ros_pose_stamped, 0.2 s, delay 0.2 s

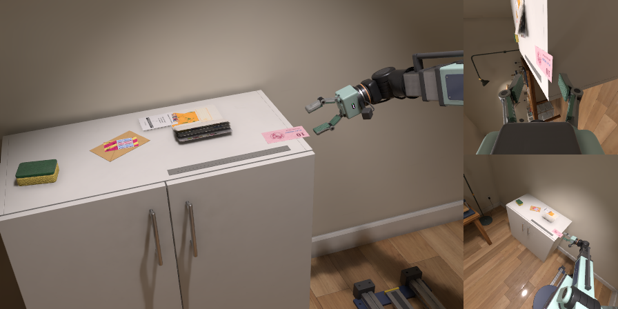R 355 -514 33, 94 -4 -33, -33 2 -94, 66. Base. Camera 944 721 770, -23 -82 -53, -95 30 -5
pose: {position: {x: 0.3550, y: -0.5145, z: 0.0334}, orientation: {x: -0.565, y: 0.589, z: -0.415, w: 0.401}}
gripper: {position: 0.0660}
base: {forward: 0.0000, left: 0.0000, turn_left: 0.000}

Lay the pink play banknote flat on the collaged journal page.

pose: {position: {x: 0.3788, y: -0.5155, z: 0.0224}, orientation: {x: -0.536, y: 0.561, z: -0.456, w: 0.436}}
gripper: {position: 0.0655}
base: {forward: 0.0000, left: -0.0002, turn_left: 0.000}
